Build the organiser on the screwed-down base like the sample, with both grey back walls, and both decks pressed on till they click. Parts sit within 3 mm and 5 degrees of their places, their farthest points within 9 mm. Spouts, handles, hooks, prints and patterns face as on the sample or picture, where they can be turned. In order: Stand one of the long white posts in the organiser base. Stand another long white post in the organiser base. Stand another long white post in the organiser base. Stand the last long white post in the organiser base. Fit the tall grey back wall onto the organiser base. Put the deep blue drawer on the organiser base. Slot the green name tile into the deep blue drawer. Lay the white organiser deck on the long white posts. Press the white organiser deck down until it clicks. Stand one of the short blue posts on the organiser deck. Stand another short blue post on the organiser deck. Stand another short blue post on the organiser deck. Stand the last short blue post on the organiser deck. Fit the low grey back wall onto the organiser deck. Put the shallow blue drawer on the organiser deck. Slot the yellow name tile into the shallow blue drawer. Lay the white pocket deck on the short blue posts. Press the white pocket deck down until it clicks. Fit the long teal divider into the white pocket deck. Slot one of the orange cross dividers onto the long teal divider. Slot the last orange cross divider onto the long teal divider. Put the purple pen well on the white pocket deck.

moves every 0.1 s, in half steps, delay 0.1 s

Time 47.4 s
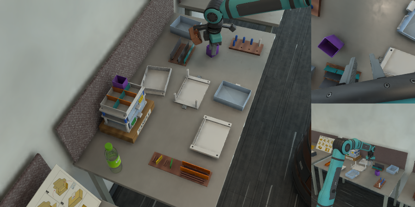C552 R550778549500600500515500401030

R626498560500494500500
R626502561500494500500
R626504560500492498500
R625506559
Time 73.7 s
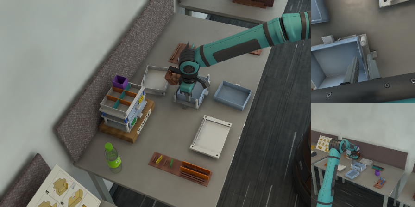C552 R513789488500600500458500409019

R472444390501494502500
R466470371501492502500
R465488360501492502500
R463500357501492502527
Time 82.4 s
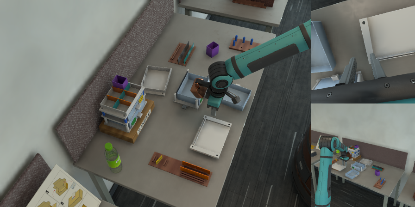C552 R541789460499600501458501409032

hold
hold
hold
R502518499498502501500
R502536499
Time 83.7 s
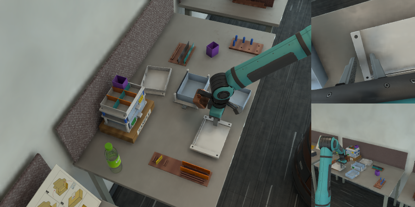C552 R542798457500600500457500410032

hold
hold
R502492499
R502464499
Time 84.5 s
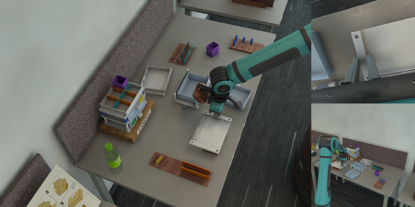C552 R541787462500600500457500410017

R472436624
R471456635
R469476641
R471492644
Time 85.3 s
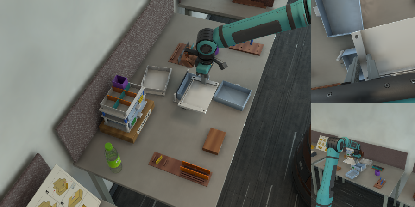C552 R530781507500600499458500409017

R470524635
R479516598
hold
hold
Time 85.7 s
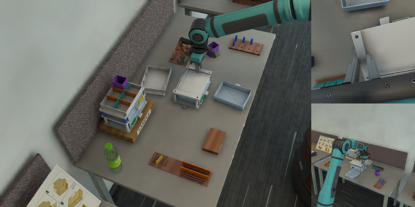C552 R526785525500600499458500409017

hold
hold
R503508501500500500500
R503518501
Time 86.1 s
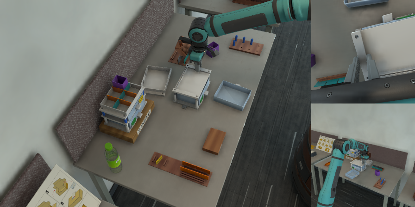C552 R526785525500600500458500409017

R503522501
R502518499500500500500
R502510499
R502506499
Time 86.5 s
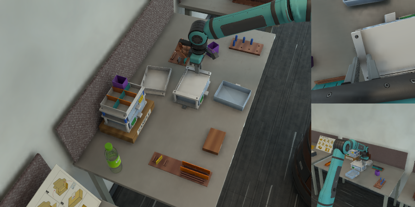C552 R526789525500600500458500409017

R502502499
hold
hold
R502500499502500499515
hold
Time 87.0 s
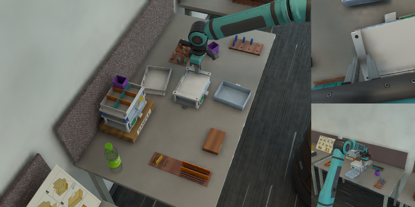C552 R526789525500600500458500409017

hold
hold
R503488501
R503474501
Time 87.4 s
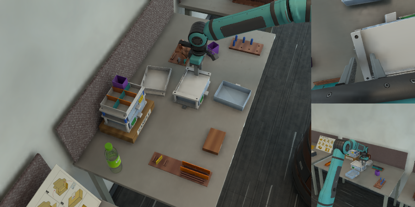C552 R526790525500600501458501409032

R494464483
R480466452
R464480417498500501468
R453498394
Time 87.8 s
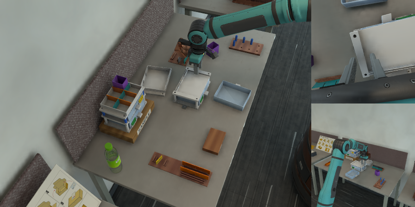C552 R524785521500600501458501409032

R457508403
R473506437
R489502472
hold
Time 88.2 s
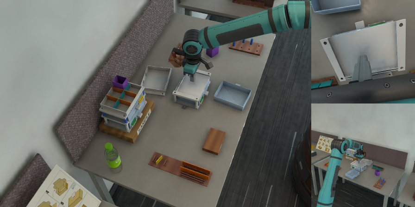C552 R518786507500600500458501409000

hold
hold
hold
hold
R502510499
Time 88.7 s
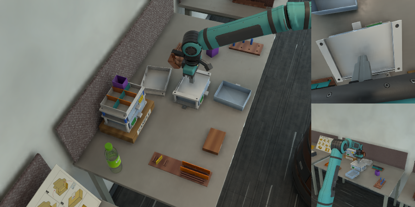C552 R517786507500600500458500409000

R502520499
R503530501
R503530501
R503528501
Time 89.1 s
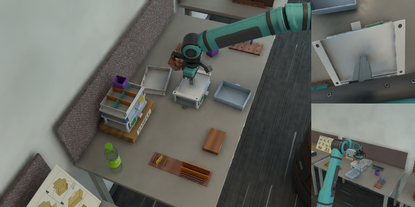C552 R517790507500600500458500409000

R502534499
R502536499
hold
hold
hold
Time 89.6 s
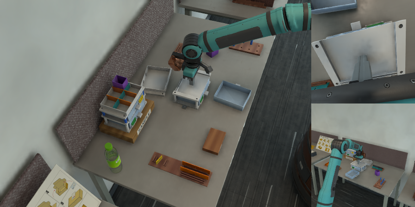C552 R517790507500600500458500409000

R503542501
R503550501
hold
hold
R500498500500500500510
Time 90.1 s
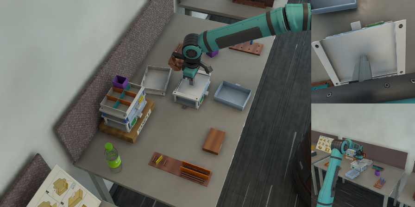C552 R517790507499600500458500409000

R500498500500500500505
hold
hold
hold
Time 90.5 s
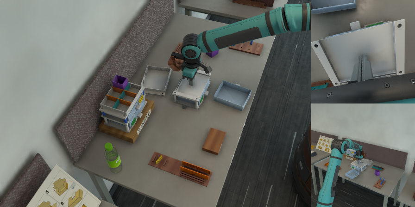C552 R517790506500600500458500409000

R514460516501502502500
R528426531501506502500
R552414560501512502500
R573434583500516500500
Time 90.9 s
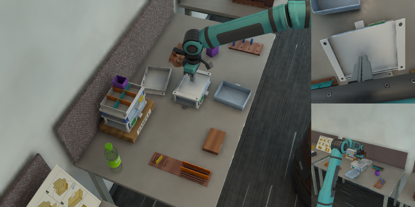C552 R521782511499600500455500411000

R584462601500520500500
R589480607500522500530
R592490609502522499500
R591496611502522499500
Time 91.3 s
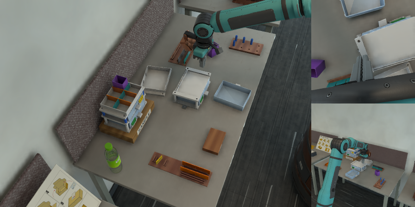C552 R534777528499600500445499416023

R592502612502522499500
R593506611500522500500
R593510610500522500500
R592512608500522500500
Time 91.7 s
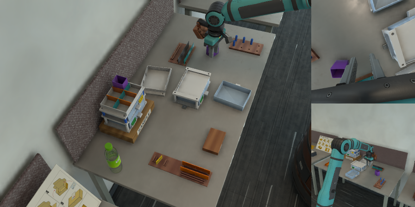C552 R549779546499600500435499424030

R591516609502522499500
R591520609501522499500
R590522610501520499500
R590526609501520499500
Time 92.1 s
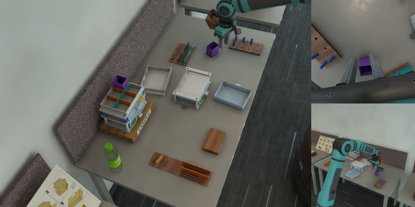C552 R564782564499600500426500433030

R589528608503520500500
R584530602502520501500
R563522572500514500500
R535510539500508500500
